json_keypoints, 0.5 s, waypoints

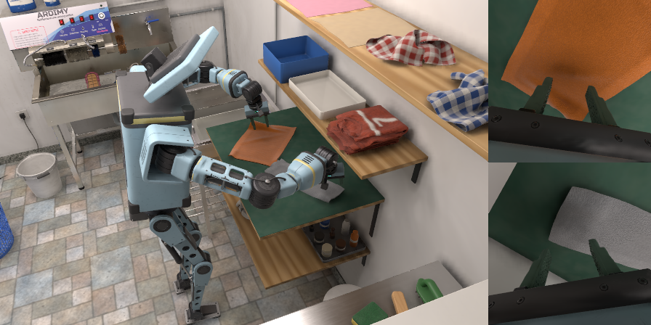R 637 -269 943, 34 22 -91, -87 43 -22, 60. L 481 189 979, 19 2 -98, -95 27 -17, 54. Base. Camera -31 -1358 2092, 20 75 -64, 95 -30 -5
{"right": {"points": [596.0, -295.8, 1052.7, 671.9, -286.5, 951.8, 601.5, -251.7, 934.2]}, "left": {"points": [458.2, 186.3, 1096.9, 445.8, 199.2, 972.7, 515.6, 179.1, 985.5]}, "base": [0.0, 0.0, 0.000]}

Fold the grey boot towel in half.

{"right": {"points": [595.5, -308.5, 1051.9, 652.8, -319.3, 939.0, 604.4, -251.4, 938.8]}, "left": {"points": [475.9, 332.4, 1080.3, 466.1, 356.5, 957.4, 520.4, 307.2, 965.6]}, "base": [-0.1, 0.0, 0.000]}
